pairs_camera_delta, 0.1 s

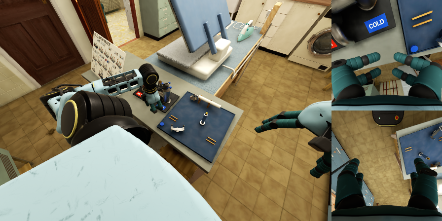R 302 82 314, 0 60 80, -59 -65 48, 112, tips 19 -66 131, 19 66 131, -19 66 131, -19 -66 131. L -70 -16 699, 0 59 81, 56 67 -49, 23, tips 19 20 109, 19 -19 109, -19 -19 109, -19 19 109. Base. Head 54 53. Camera 634, 0 -59 -80

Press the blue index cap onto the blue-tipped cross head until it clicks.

R: position x=+0 y=+0 z=+0 rotation rx=+0.1 ry=+0.0 rz=+0.0 | L: position x=+20 y=+54 z=-8 rotation rx=-0.6 ry=+2.0 rz=+1.9 grip=+1 thumb thumb_x=+0 thumb_y=+0 thumb_z=+0 index index_x=+0 index_y=+0 index_z=+0 middle middle_x=+0 middle_y=+1 middle_z=+0 ring ring_x=+0 ring_y=+0 ring_z=+0 | base forward=+0 left=+0 turn_left=+0.0
